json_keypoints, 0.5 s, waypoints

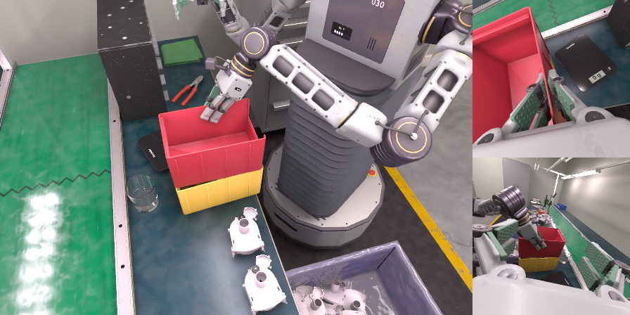R 435 -315 403, 69 71 -14, 71 -70 -6, 112. L 574 -139 227, 52 -26 -81, -50 -87 -5, 3. Camera 1002 381 860, -45 -44 -77, -70 72 -1
{"right": {"points": [352.3, -399.6, 420.2, 388.7, -268.3, 407.0, 482.0, -361.1, 398.8]}, "left": {"points": [511.3, -108.5, 324.1, 568.5, -149.0, 226.1, 580.0, -129.1, 227.2]}}

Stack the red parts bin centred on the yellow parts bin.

{"right": {"points": [352.8, -399.2, 420.1, 389.2, -267.8, 406.8, 482.5, -360.7, 398.9]}, "left": {"points": [512.1, -107.0, 324.2, 564.3, -155.7, 225.7, 584.0, -122.1, 227.3]}}
